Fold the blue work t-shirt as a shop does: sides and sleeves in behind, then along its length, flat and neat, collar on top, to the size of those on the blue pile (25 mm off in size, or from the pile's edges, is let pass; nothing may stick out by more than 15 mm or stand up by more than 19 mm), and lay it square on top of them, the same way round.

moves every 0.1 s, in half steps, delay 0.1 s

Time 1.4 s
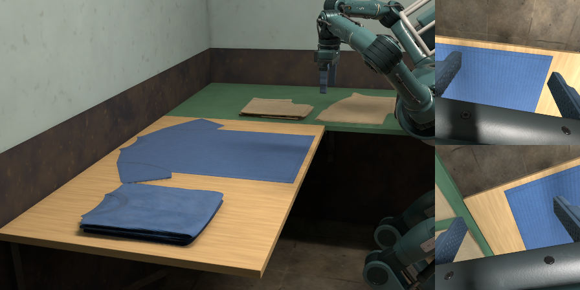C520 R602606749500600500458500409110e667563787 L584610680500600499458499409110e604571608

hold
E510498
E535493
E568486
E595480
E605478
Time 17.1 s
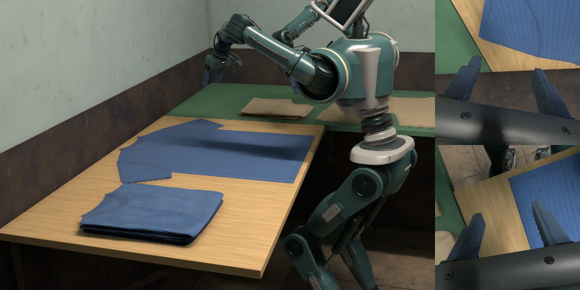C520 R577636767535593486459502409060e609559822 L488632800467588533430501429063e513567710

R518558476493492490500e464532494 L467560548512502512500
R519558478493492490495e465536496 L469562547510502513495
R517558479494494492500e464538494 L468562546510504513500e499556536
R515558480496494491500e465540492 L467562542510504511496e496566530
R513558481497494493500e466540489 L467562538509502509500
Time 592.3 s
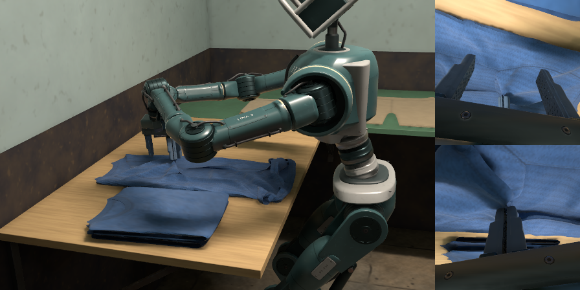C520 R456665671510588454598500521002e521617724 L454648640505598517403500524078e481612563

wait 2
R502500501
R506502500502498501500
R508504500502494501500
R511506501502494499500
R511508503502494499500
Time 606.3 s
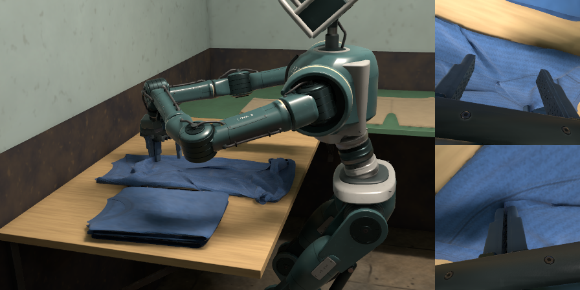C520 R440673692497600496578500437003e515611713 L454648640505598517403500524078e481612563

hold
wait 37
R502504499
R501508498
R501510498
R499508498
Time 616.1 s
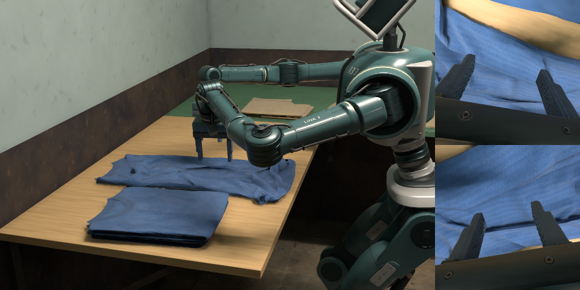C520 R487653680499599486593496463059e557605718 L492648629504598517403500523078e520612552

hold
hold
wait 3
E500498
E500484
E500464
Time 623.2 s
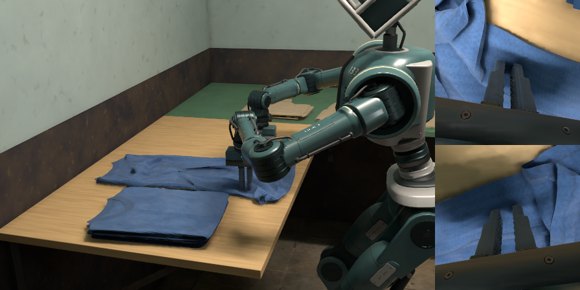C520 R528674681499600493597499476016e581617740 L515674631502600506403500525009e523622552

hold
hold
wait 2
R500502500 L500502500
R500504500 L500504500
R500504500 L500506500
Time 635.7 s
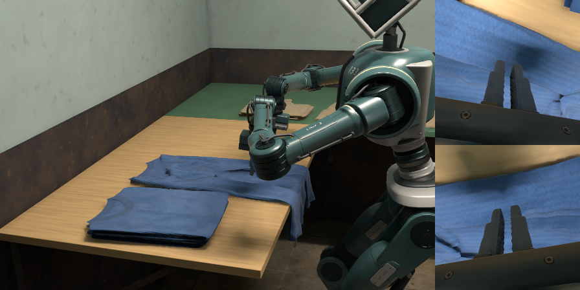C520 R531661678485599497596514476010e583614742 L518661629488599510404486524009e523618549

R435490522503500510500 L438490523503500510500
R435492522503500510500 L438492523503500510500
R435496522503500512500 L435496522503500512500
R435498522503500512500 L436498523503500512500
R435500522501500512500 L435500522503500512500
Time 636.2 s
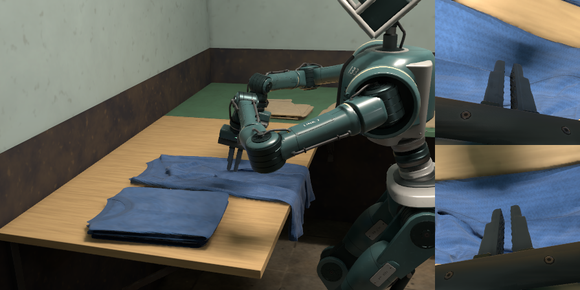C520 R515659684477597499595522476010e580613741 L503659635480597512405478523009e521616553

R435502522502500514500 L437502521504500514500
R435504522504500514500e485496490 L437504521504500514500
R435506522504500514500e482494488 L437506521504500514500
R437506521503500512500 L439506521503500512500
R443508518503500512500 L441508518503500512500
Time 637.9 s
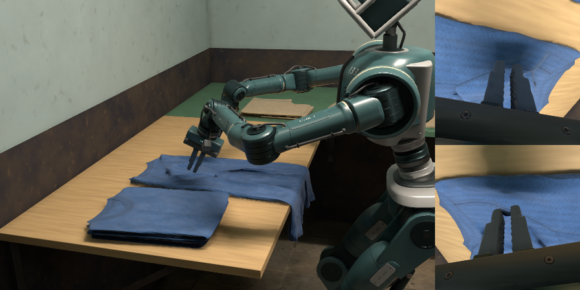C520 R485663693458591503588541478010e572614734 L473662645462591517412459522009e519615564

B504500500
B505500500
B506500500
B507500500
B508500500
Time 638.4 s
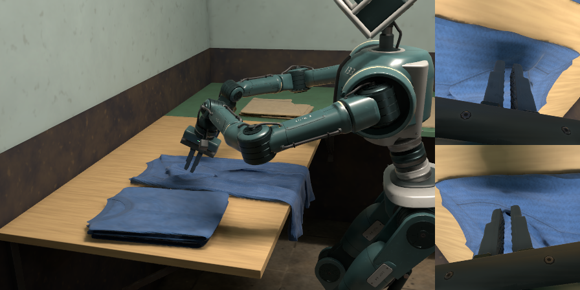C520 R483663694458591503588541478010e569614734 L471662645462591517412459522009e517615564

B508500500
B509500500
B510500500
B510500500
R500500500 B510500500
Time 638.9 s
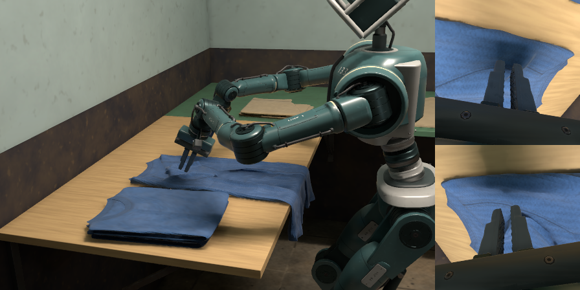C520 R478663695458591503588541478010e565614736 L466662647462591517412459522009e512615566

B510500500
B511500500
B511500500
B511500500
B510500500
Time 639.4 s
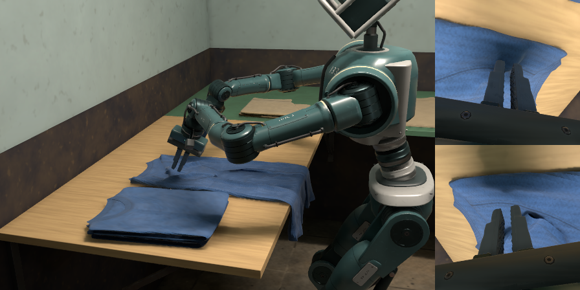C520 R473663696458591503588541478010e559614737 L461662648462591517412459522009e507615567

B510500500
B509500500
B509500500
B508500500
B507500500
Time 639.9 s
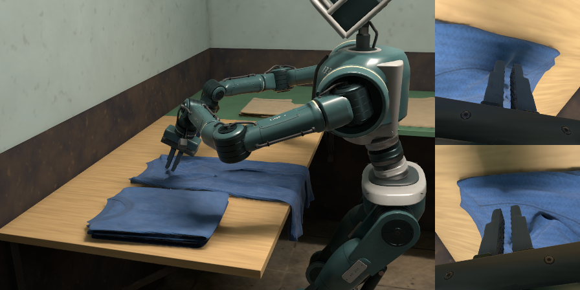C520 R468663698458591503588541478010e554614739 L456662649462591517412459522009e502615568

B506500500
B505500500
B505500500
hold
B502500500
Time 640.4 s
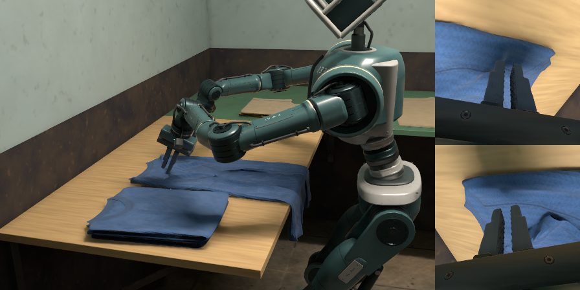C520 R465663699458591503588541478010e551614739 L453662650462591517412459522009e499615569

hold
hold
B501500500
hold
B502500500
B502500500
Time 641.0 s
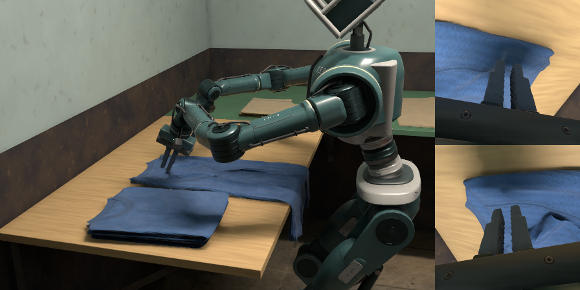C520 R464663699458591503588541478010e550614740 L452662650462591517412459522009e498615569

B503500500
B503500500
B504500500
B504500500
B504500500
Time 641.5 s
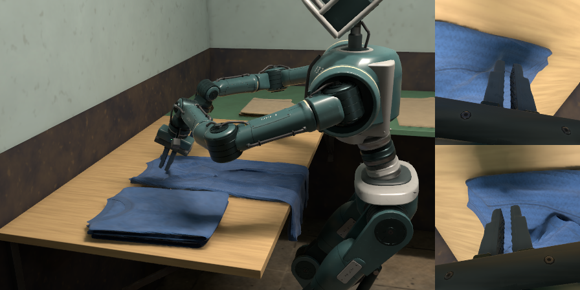C520 R463663699458591503588541478010e548614740 L451662651462591517412459522009e496615570

B504500500
B505500500
B505500500
B505500500
B505500500
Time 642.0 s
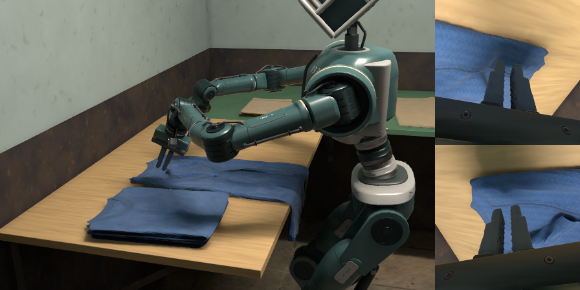C520 R460663700458591503588541478010e546614741 L448662651462591517412459522009e494615571

B506500500
B506500500
B505500500
B505500500
B505500500
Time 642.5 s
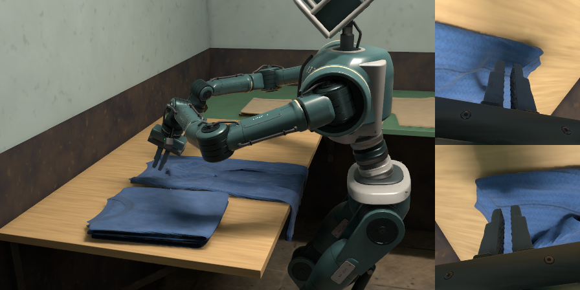C520 R457663701458591503588541478010e543614741 L445662652462591517412459522009e491615571

B505500500
B505500500
B505500500
B504500500
B504500500
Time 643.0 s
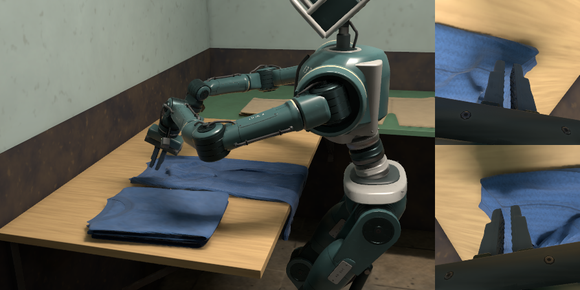C520 R455663701458591503588541478010e541614742 L443662653462591517412459522009e488615572

B503500500
B503500500
B503500500
hold
B501500500
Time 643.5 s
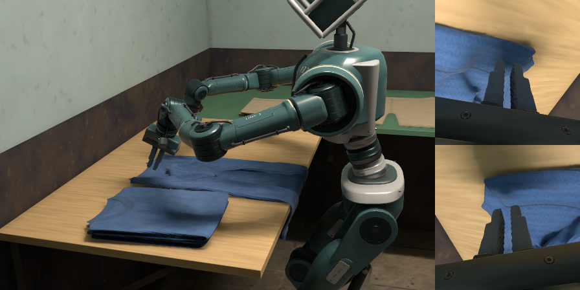C520 R453663702458591503588541478010e539614743 L441662653462591517412459522009e487615572

B501500500
hold
hold
hold
R500508500 L501508502
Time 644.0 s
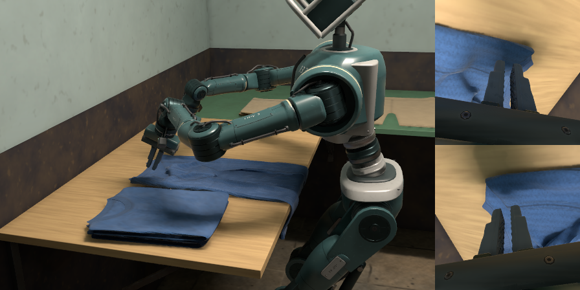C520 R453663702458591503588541478010e539614743 L441662653462591517412459522009e487615573

R499516502501500502500 L497516505501500502500
R497524503 L498524507
R495528503501500502500 L496528509501500502500
R494532502501500502500 L496530509501500502500
R497530503501500502500 L496530507
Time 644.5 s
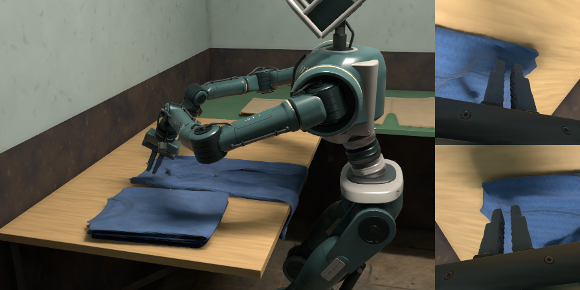C520 R452668702457590503588542478010e539617742 L440668655461590517412458522009e487618574

R497524503501500502500 L498526507499500502500
R499520502501500502500 L500520506
R499512502 L499510504501500502500
hold
hold
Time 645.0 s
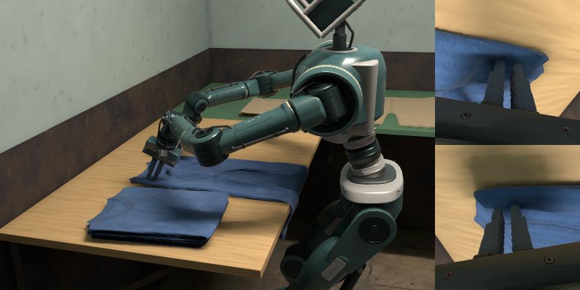C520 R452673703456590504587544478010e540619742 L440673657459590517413456522009e488620576

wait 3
R499500498 L499502498
R500502500 L499504498
R500504500 L500506500
R500504500 L500506500
R500504500
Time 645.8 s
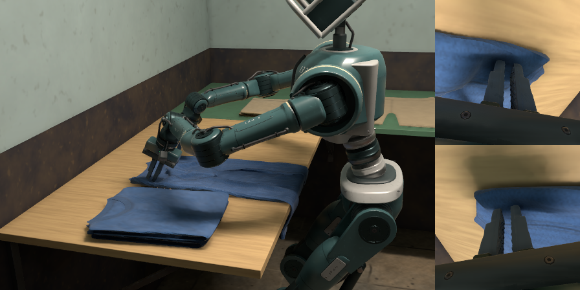C520 R451674703456590504587544478010e540619741 L440674656459590517413456521009e488620576

R500504500 L500504500
R500504500 L500504500
R500504500 L501504502
R502504499 L500504500
R502504499 L500504500
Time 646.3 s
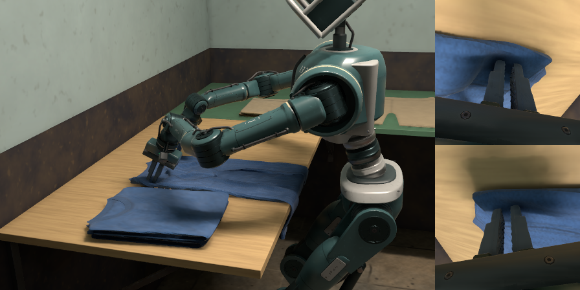C520 R451675703456590504587544478010e540619741 L440674656459590517413456521009e488621576

R500504500 L500506500
R498504501
R496504499 L496504501
R494504500 L494504500
R488504501 L487504499
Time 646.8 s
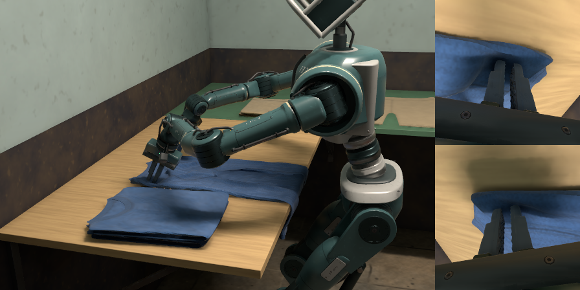C520 R451675703456590504587544478010e540620741 L440675657459590517413456522009e488621576

R484502500 L484504500
R480502501 L478504502
R476504502 L475504500
R472504503 L473504501
R472502503 L471504501
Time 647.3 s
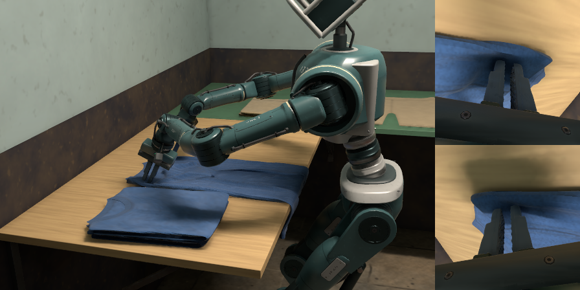C520 R447676703456590504587544478010e537620738 L436675657459590517413456522009e488621578

R472502503 L471504501
R471504501 L471504501
R471504501 L471504501
R472502503 L471504500
R472504503 L471504500
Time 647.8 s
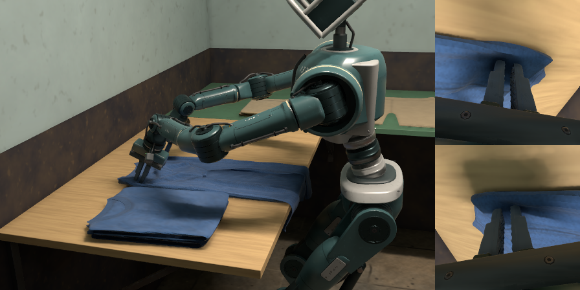C520 R439676704456590504587544478010e532619732 L428675657459590517413456522009e488619583

R474504503 L471504501
R473504501 L471504501
R471504501 L471506501
R471502501 L471506501
R472502503 L471504501
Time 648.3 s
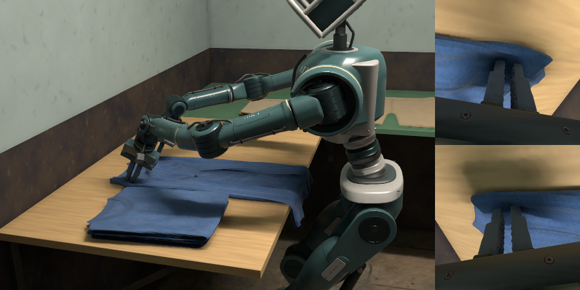C520 R432676704456590504587544478010e527618726 L421675658459590517413456522009e488618589

R472504503 L471504500
R471504501 L473506501
R471502501 L473506501
R474504503 L473504501
R476504502 L475504500
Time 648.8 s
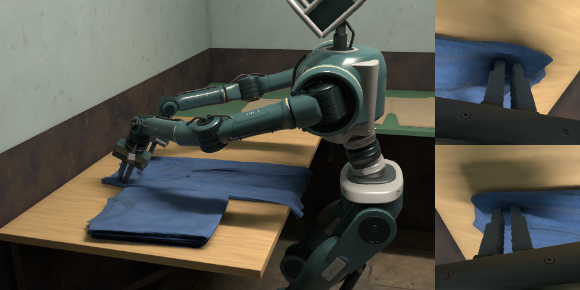C520 R426676704456590504587543478010e523617719 L415675658459590517413456522009e489616595

R482502501 L482506501
R486504502 L485506500
R490504501 L490504501
L494506500
R496504501
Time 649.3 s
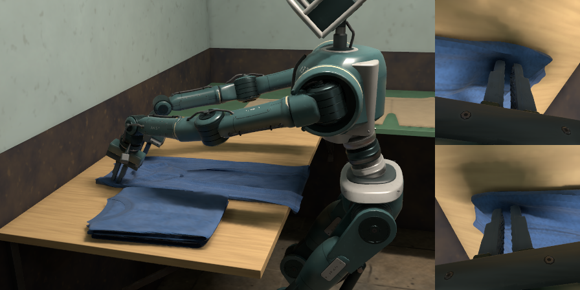C520 R422676705456590504587544478010e520615712 L410675658459590517413456522009e490614602

hold
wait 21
R498502501 L498504499
R500496500 L498496499
R500486500 L500486500499500498505
R502472499 L502474499
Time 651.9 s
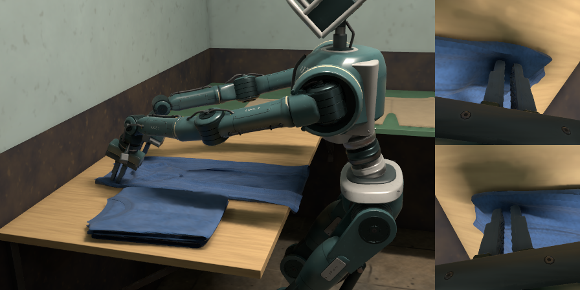C520 R422675705456590504587543478010e520615713 L410674658459590517413456522009e490614601

R506460498499500498505 L506464498501502496506
R517456495498500494500 L517458493500500492500
R529456492497500490505 L529454492499500490503
R544456486495500489500 L544456488499500488500
R559460482495500489503 L557462482499502488504
